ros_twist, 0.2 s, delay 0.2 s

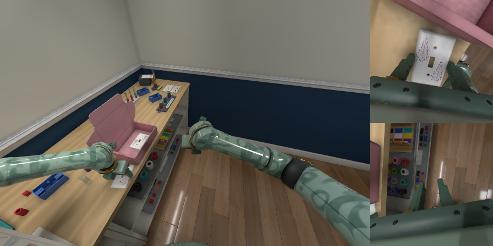R 489 -47 120, 46 11 -88, 0 -99 -12, 26. L 413 285 14, 12 -1 -99, -9 -100 0, 69. Base. Head -2 43. Camera 144 -3 593, 73 -3 -68, -3 -100 0

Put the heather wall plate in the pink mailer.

right_twist: {linear: {x: 0.000, y: 0.000, z: 0.000}, angular: {x: 0.00, y: 0.00, z: 0.00}}
right_gripper: {position: 0.026}
left_twist: {linear: {x: -0.015, y: 0.006, z: 0.192}, angular: {x: 0.00, y: 0.00, z: 0.00}}
left_gripper: {position: 0.058}
cmd_vel: {linear: {x: 0.000, y: 0.000}, angular: {z: 0.00}}
head: {pan: 0.00, tilt: 0.00}
